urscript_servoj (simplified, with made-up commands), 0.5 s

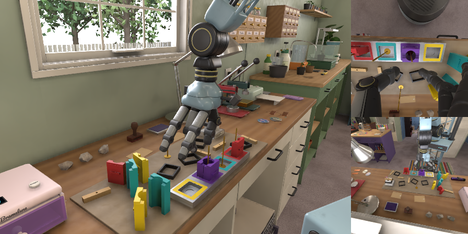R joints 14 28 31 122 -22 35 -84, 594 119 123, 0 4 -100, -43 90 3, 48, tips 0 -37 176, 30 124 157, 0 34 178, -30 124 157. Torso joints 471. Camera 32 463 415, 86 -40 -32, -42 -91 1
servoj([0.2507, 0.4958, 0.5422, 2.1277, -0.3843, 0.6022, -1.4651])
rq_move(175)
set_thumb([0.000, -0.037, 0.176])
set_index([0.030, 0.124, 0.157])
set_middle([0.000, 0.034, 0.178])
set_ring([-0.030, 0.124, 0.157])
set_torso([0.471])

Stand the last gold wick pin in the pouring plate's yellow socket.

servoj([0.2221, 0.6665, 0.5497, 1.7815, -0.3255, 0.7884, -1.4755])
rq_move(217)
set_thumb([0.000, -0.022, 0.175])
set_index([0.030, 0.121, 0.160])
set_middle([0.000, 0.018, 0.176])
set_ring([-0.030, 0.121, 0.160])
